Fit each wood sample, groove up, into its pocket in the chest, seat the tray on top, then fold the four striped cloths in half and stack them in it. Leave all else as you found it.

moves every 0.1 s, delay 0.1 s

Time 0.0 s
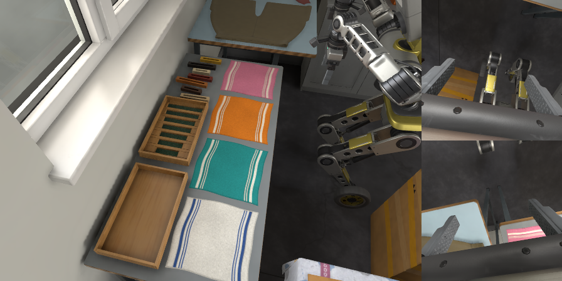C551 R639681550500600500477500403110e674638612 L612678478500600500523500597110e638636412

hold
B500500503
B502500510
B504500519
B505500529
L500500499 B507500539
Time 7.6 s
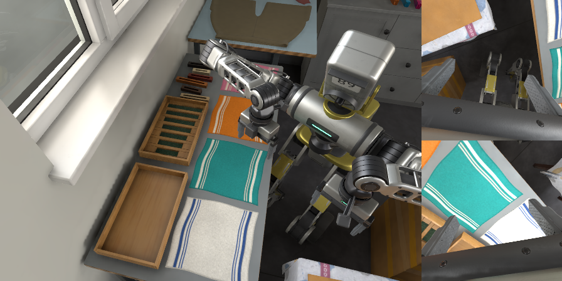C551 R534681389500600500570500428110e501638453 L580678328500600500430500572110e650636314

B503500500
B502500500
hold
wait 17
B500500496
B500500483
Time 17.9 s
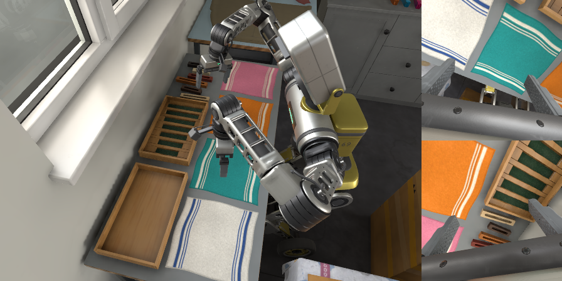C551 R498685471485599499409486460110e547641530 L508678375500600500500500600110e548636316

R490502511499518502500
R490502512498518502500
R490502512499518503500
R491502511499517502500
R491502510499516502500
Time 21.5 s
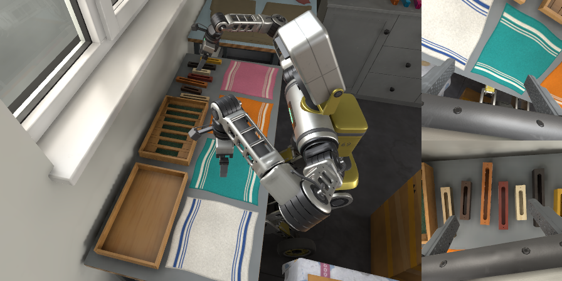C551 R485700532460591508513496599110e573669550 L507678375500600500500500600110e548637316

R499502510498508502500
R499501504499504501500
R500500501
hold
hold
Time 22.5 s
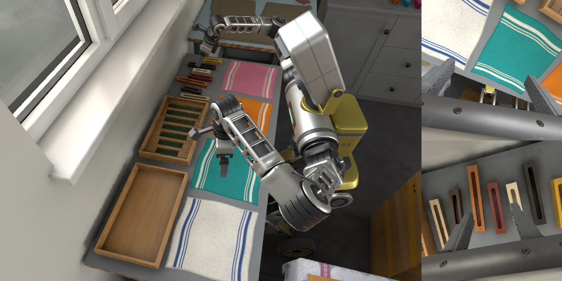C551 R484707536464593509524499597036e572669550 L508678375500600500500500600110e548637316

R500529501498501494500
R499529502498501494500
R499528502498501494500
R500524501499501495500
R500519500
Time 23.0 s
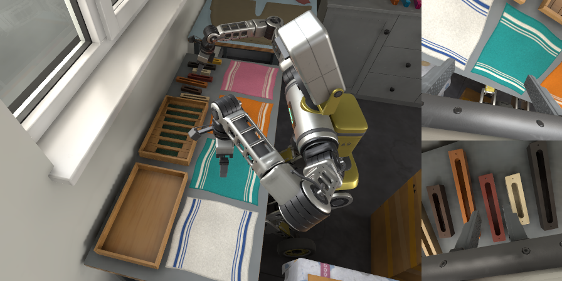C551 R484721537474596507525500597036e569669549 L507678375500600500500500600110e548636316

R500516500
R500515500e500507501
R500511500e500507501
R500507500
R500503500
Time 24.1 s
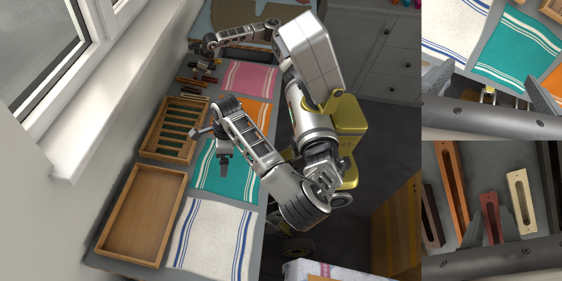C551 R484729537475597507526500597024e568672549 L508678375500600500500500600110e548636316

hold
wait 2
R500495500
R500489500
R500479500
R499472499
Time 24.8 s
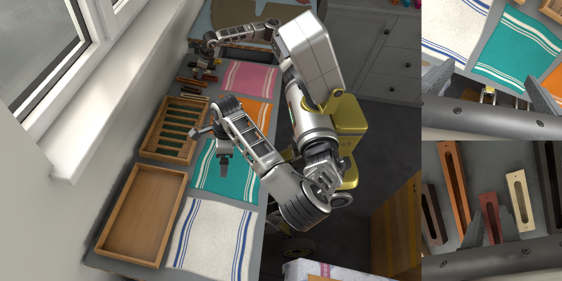C551 R484725537475597507526500597024e568671549 L507678375500600500500500600110e548636316

R498469494
R496470486
R492481470
R487492457
R485499451e473483488
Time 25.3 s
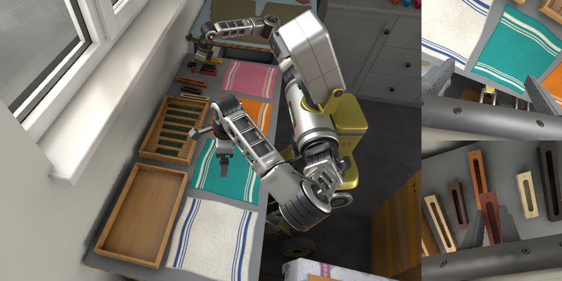C551 R481713528475597507526500597024e564668548 L508678375500600500500500600110e548636316

R486500450500499500500e471482485
R486500450
R486500450499499500500
R486500450
R486500450
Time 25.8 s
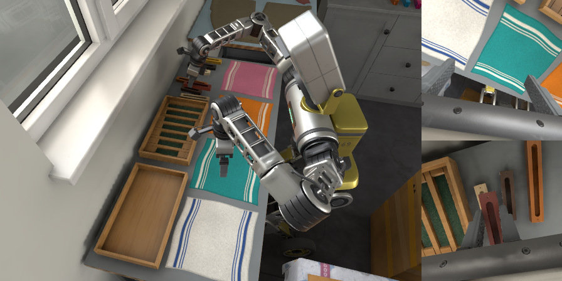C551 R474713501475597507525499597024e549659539 L507678375500600500500500600110e548636316

R485500450e469487472
R485500451500499500500
R486499451
R486500450
R486500450
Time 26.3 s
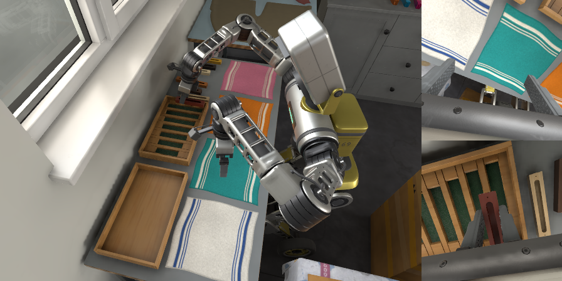C551 R466713471475597507524499597024e529653520 L507678375500600500500500600110e548636316

R486501451
R487504455499499501500
R489510461e483502467
R493517476
R497522490
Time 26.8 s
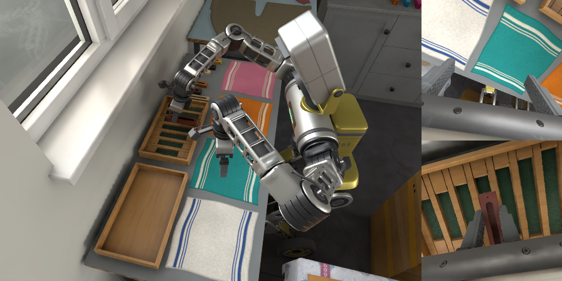C551 R460717450475597506523500597024e519654502 L507678375500600500500500600110e548637316

R499519499
R500512500
R500506500
hold
hold
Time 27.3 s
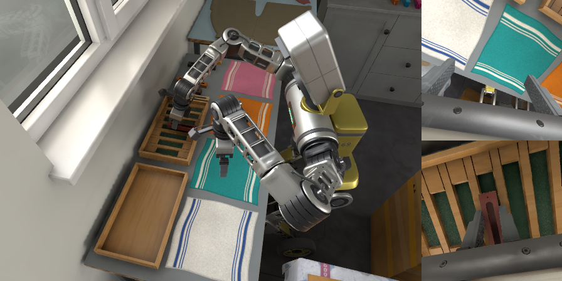C551 R460723449475597506523500597024e518657502 L507678375500600500500500600110e548637316

hold
R499499501
R497499501
R496499501
R495500501
R495500502
R495500502
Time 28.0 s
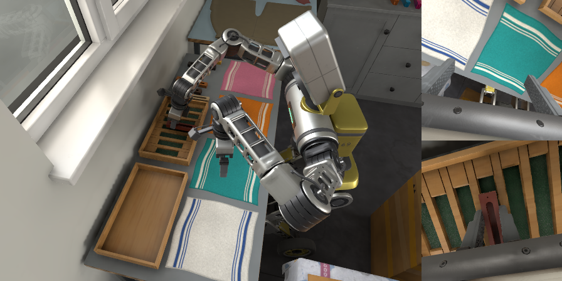C551 R458723450475597506523500597024e517657501 L508678375500600500500500600110e548637316

R494500501
R494500501
R495500502
R495500502
R494501501
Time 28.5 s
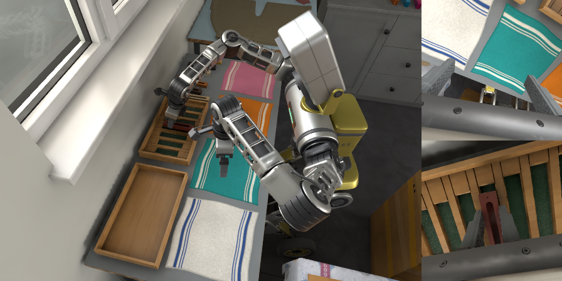C551 R455723451475597506523500597024e517658501 L507678375500600500500500600110e548637316

R494501501501500500500
R496502501
R498503501
R499504500
R499504500
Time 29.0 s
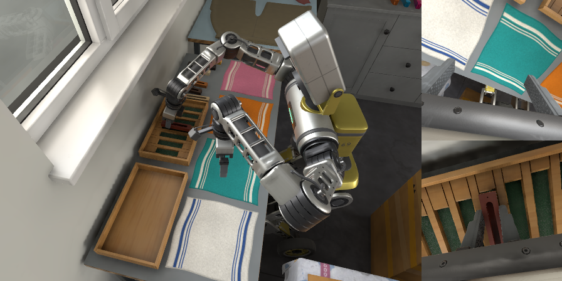C551 R453724451475597506523500597024e516659499 L507678375500600500500500600110e548637316

R500504500
R500505500
R500505500
R500505500
R500504500
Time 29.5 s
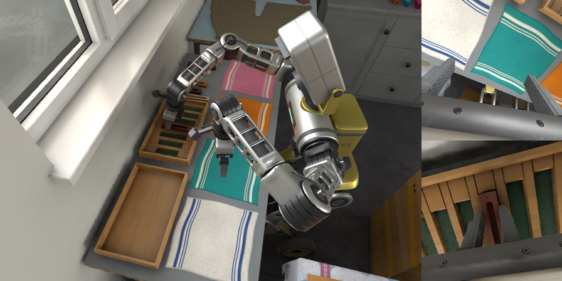C551 R453726451475597506523499597024e516660499 L507678375500600500500500600110e548637316

hold
R500502500
hold
hold
R500500500
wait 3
R500500500500500500511
hold
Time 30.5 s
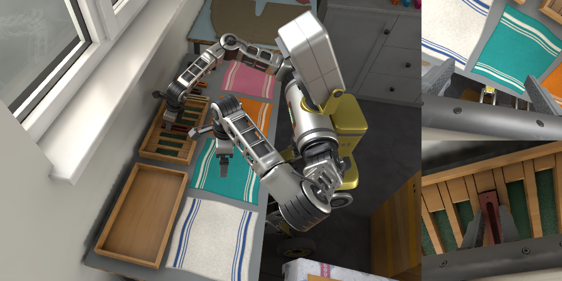C551 R453727451475596506523500597026e516661499 L508678375500600500500500600110e548637316

hold
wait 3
R500496500
R500491501
R500482502
R502477507
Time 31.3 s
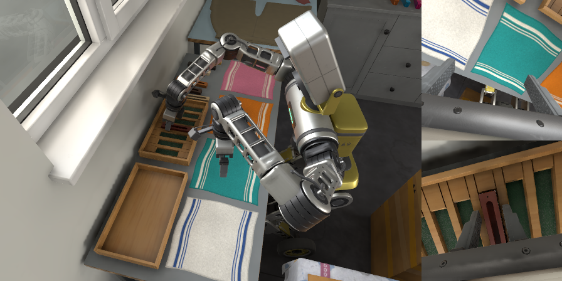C551 R453724452475596506523500597035e516659500 L507678375500600500500500600110e548637316

R506481521
R510489536499501499500
R512495546500502499500
R514499548500502500500
R514500548500502500500
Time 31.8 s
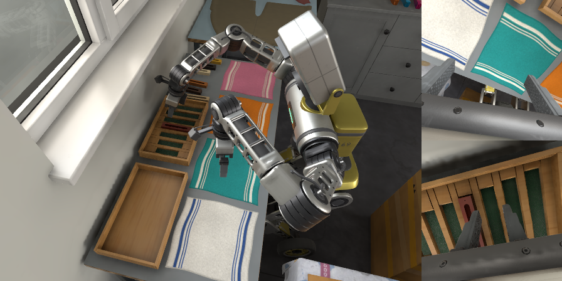C551 R457717468475597507525500597035e524657515 L507678375500600500500500600110e548637316

R513500549
R513501548500502500500e525502530
R513501548
R513500548500502500500
R514500549500502499500
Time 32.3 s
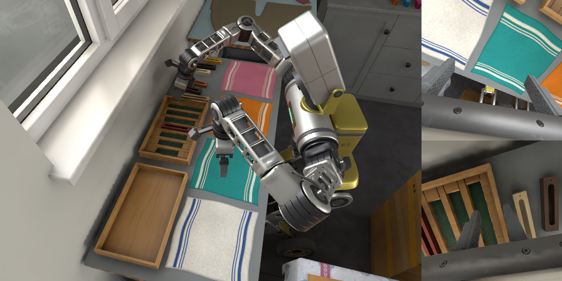C551 R463717491475596507527500596035e535658529 L508678375500600500500500600110e548637316

R513500548
R513500548500502500500
R513500548
R513501546500502500500
R510508536e518506510
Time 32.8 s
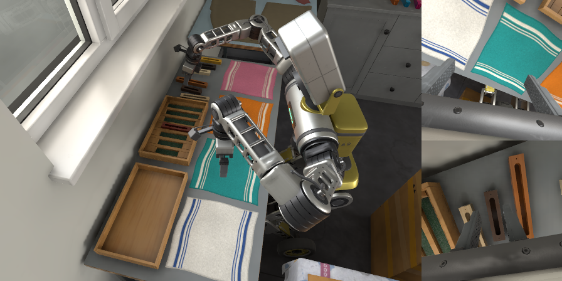C551 R471717519475597507530501595035e553665543 L508678375500600500500500600110e548637316

R506514523
R503514510
R501511503
R500506500
hold
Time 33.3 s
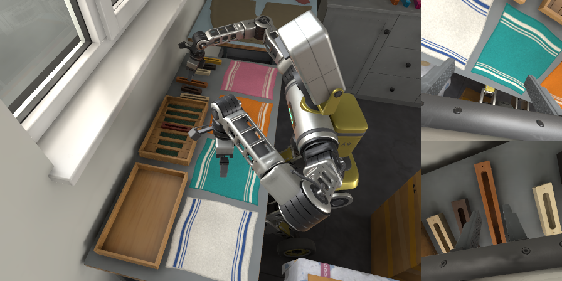C551 R473723528475597507531501595035e556666545 L508678375500600500500500600110e548637316

hold
R500503499
R500506499501501500500
R500510500
R500511500
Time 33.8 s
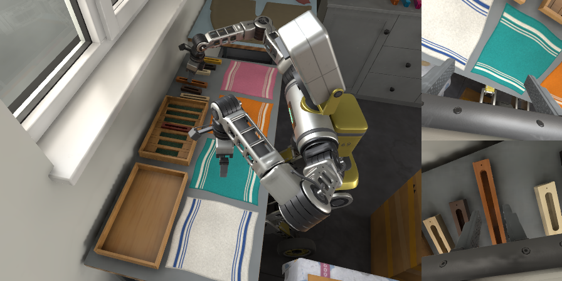C551 R473726528475597508532500595035e555667545 L508678375500600500500500600110e548637316

R501511500
R500508499
R500504500
R500501500
hold
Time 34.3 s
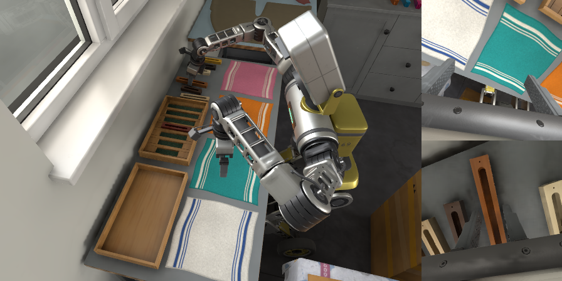C551 R473729528475597508532500595035e555668545 L508678375500600500500500600110e548637316

hold
R500500500500500500465
hold
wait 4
R500495500
R500489500
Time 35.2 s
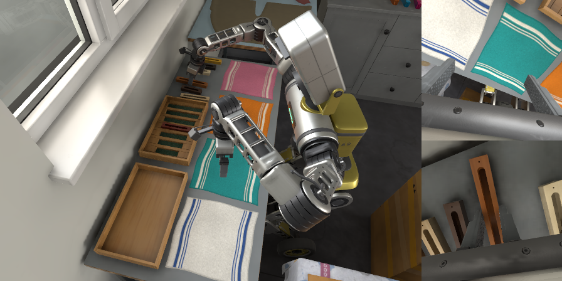C551 R473729528475597508532500595024e555668545 L508678375500600500500500600110e548637316

R500480500
R500473499
R498470492
R497472483500499499500
R495482468500498499500e487486491
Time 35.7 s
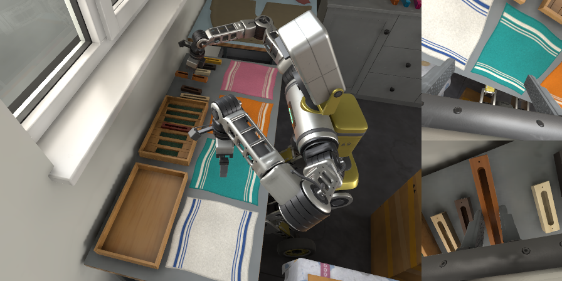C551 R473717525475597508532500595024e554664543 L508678375500600500500500600110e548637316

R494493455500497500500
R493500449500497500500
R493501448500497500500
R492500449500497500500
R493500449500497500500e475489478
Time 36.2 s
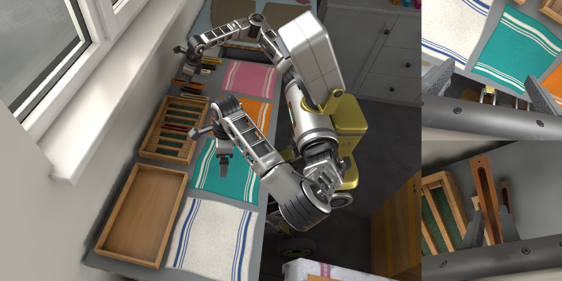C551 R470714501476597508527499596024e542659535 L507678375500600500500500600110e548636316

R493504452499497500500e476491477
R494507457499497500500
R496515473
R499521490
R500519499
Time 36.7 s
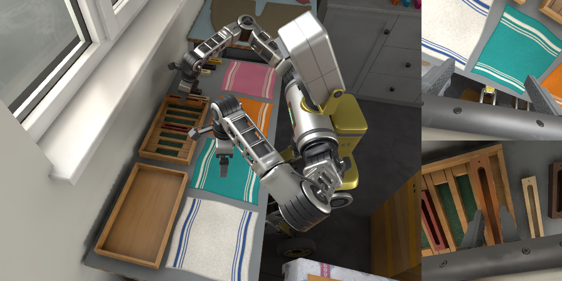C551 R467717481476597506523500597024e533657526 L507678375500600500500500600110e548637316

R500512501
R500505500
hold
R500500500
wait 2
R500501500500500501500
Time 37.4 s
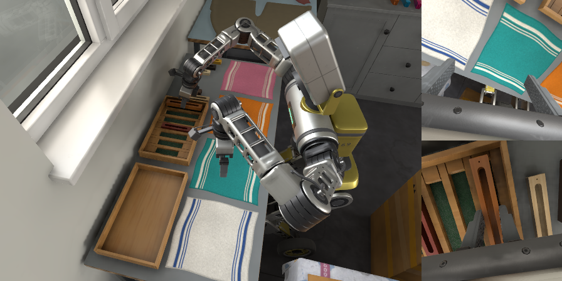C551 R467723481476597506523500597024e533659527 L507678375500600500500500600110e548637316

hold
R501503501
R501504501
R500504500501499500500
R500504500
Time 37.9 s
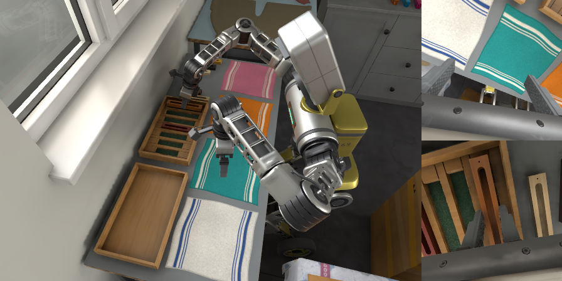C551 R467725481475597506523500597024e533660527 L507678375500600500500500600110e548637316

R500504500500500500500
R500504500
R500504500
R500504500
R500503500
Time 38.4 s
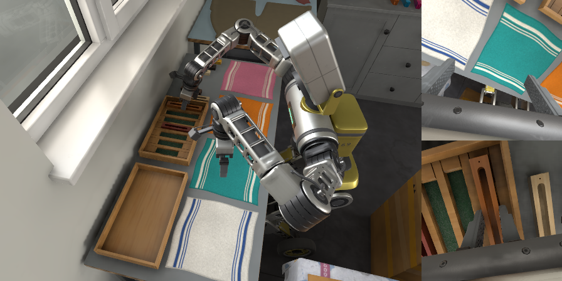C551 R467727481475597506523500597024e532661527 L507678375500600500500500600110e548637316

R500502500
R500502500
hold
hold
R500500500
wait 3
R500500500500500500511
hold
hold
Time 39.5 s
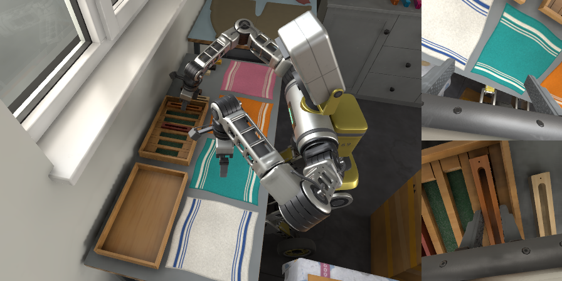C551 R467727481475597506523500597035e532661527 L508678375500600500500500600110e548637316

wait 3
R500497500
R500493500
R500484501
R502479504
R509481514
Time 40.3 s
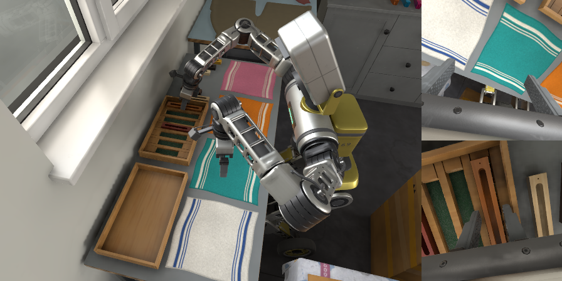C551 R467722481474596506523500597035e534659528 L507678375500600500500500600110e548637316

R516487526500499500500
R521494534
R522500535500499500500
R517508527500499500500
R510514516
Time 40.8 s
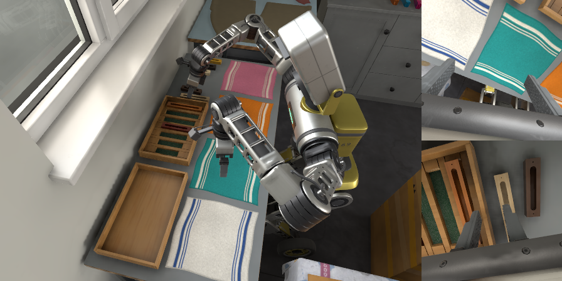C551 R476718496474596506521500598035e547662539 L508678375500600500500500600110e548637316

R504514507
R501510502
R500505500
hold
R500500500
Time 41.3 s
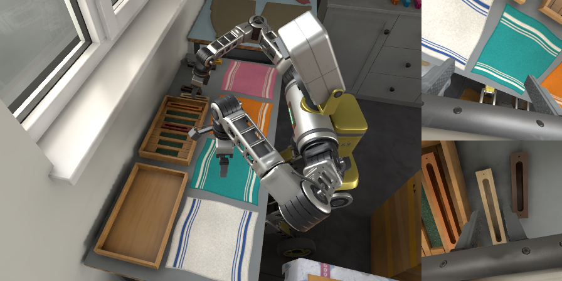C551 R478723499474596506521500598035e549664541 L507678375500600500500500600110e548637316

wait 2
R500503500
R500506500
R500510500e499499499
R501512500
R500510499
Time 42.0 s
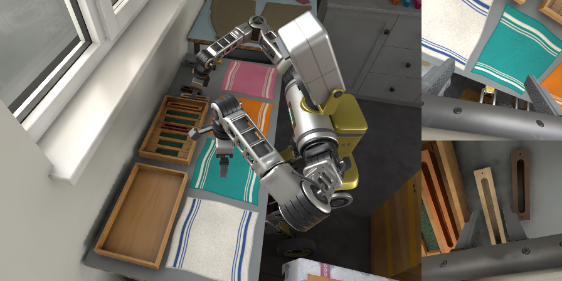C551 R478727499474596506521500598035e548664540 L507678375500600500500500600110e548637316

R500508500500500499500
R500504500
hold
hold
hold
R500500500500500500465
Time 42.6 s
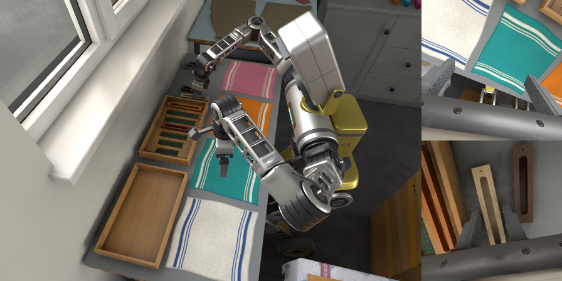C551 R478729499475597506521500598035e548665540 L507678375500600500500500600110e548637316

hold
hold
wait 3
R500496500
R500490500
R500481500
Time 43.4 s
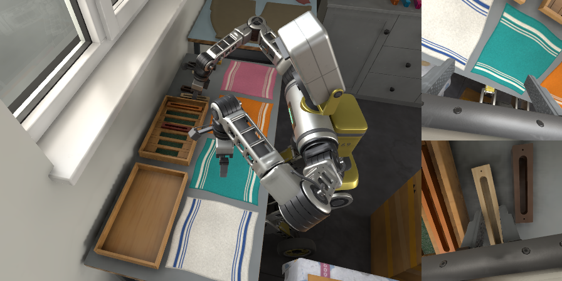C551 R478728499475597506521500598024e548664540 L507678375500600500500500600110e548637316

R500474500
R498470497
R496472491
R490482476
R484492463500501500500
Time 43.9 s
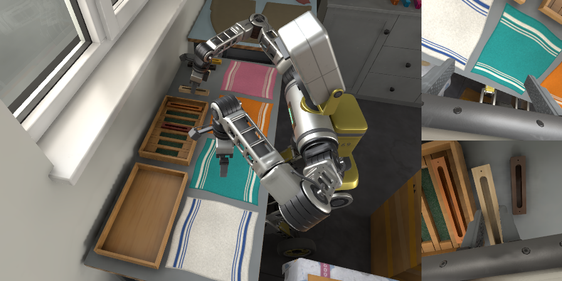C551 R478716497475597505521500598024e548661539 L508678375500600500500500600110e548637316

R481499455e468485471
R481500455
R481500455
R481501455
R482504458500501501500
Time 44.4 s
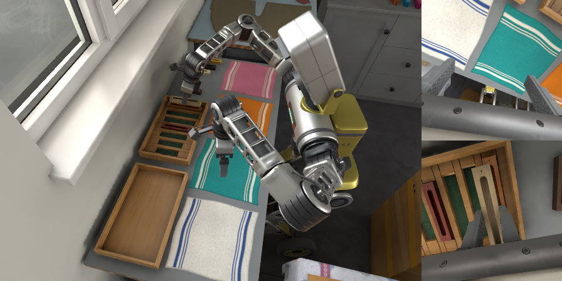C551 R468714475475597506522500598024e532655524 L508678375500600500500500600110e548637316

R485508464
R491515478
R497520492499500500500
R499517500
R500511501
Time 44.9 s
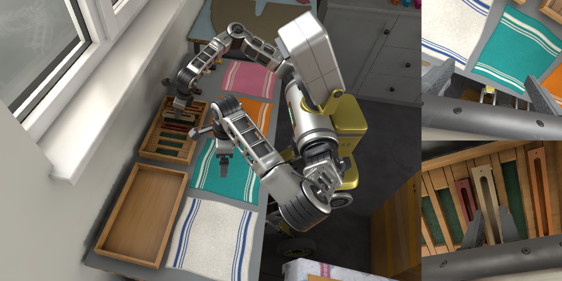C551 R462721460475597506523500597024e522657511 L507678375500600500500500600110e548637316

R500505500
hold
R500500500
hold
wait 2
R500502500
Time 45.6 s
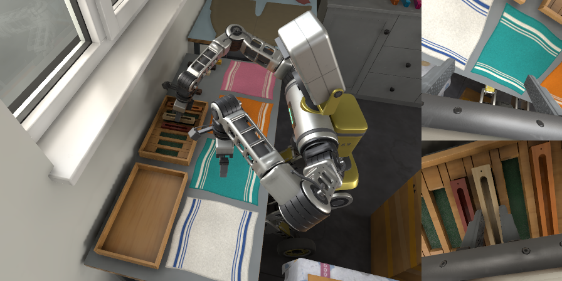C551 R462723460475597505523500597024e522658512 L507678375500600500500500600110e548637316

R500503500501500500500
R501504501
R501504500
R500505500
R500504500
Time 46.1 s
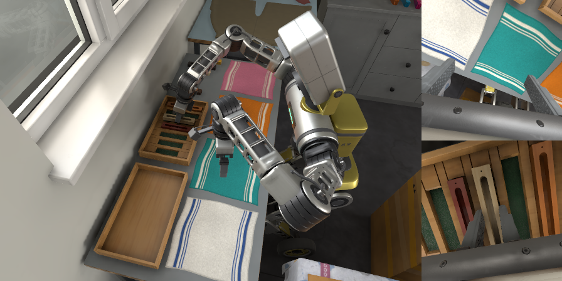C551 R463725460475597506523500597024e522659511 L508678375500600500500500600110e548637316

R500504500
R500504500
R500505500
R500504500
hold
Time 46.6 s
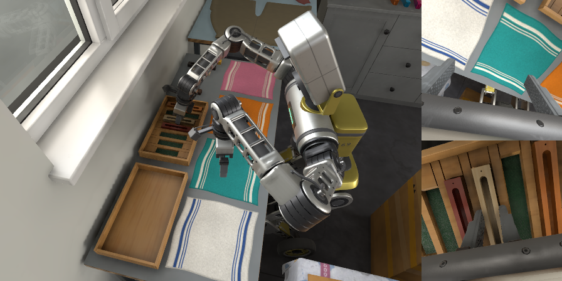C551 R462727460475597506523500597024e521660511 L508678375500600500500500600110e548637316

R500502500
hold
hold
R500500500
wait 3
R500500500500500500510
R500500500500500500508
hold
hold
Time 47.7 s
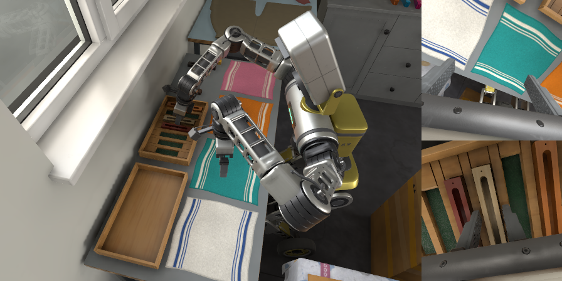C551 R462727460475597506523500597032e521660511 L507678375500600500500500600110e548637316

hold
hold
R500497500
R500492500
R500483501
R501477505500500500504
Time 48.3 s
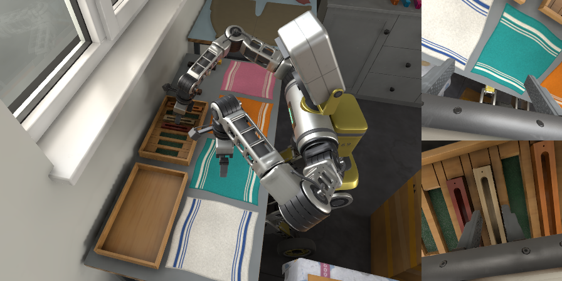C551 R463723460475597506523500597032e522658511 L507678375500600500500500600110e548637316

R504478518
R507485533500502500500
R509493542500503500500
R510498546500503500500
R510500548500503500500
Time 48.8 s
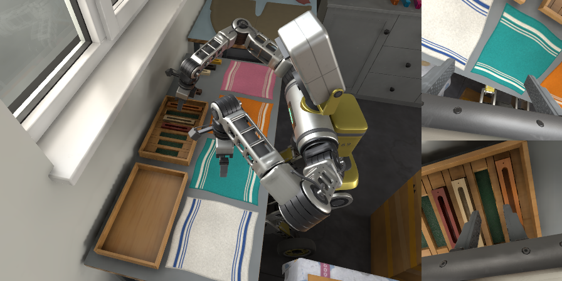C551 R465717475475597507526500597036e528657521 L507678375500600500500500600110e548637316

R510500548500503500500e527504528
R511501547500503499500e527504525
R511500547500503499500
R510501547500503500500
R509502545500503500500
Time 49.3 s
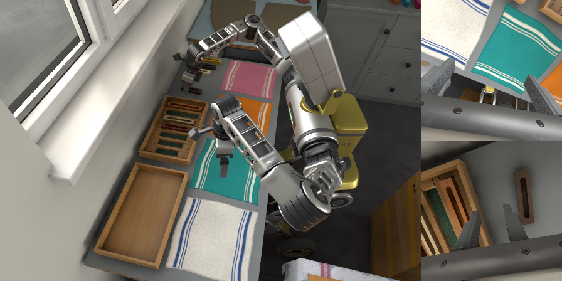C551 R471717500476597508531500595036e542660535 L507678375500600500500500600110e548637316

R507508534
R505514521
R502515510
R500511503
R500505500
